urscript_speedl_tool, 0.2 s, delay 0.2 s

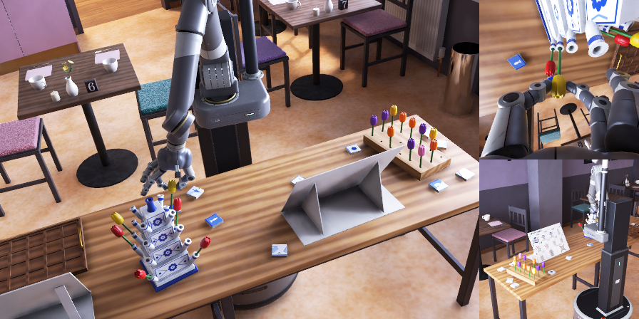R -343 1046 1275, -26 96 9, -96 -25 -16, 22, tips 0 -24 176, 30 94 176, 0 21 178, -30 96 176. Base. Camera 1296, -6 60 80, 99 10 0

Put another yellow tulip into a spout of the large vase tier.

speedl(in_tool([0.025, -0.002, 0.037, 0.00, 0.00, 0.00]), a=5)
rq_move(242)
set_thumb([0.000, 0.000, 0.000])
set_index([0.000, 0.000, 0.000])
set_middle([0.000, 0.000, 0.000])
set_ring([0.000, 0.000, 0.000])
set_base([0.000, 0.000, 0.00])
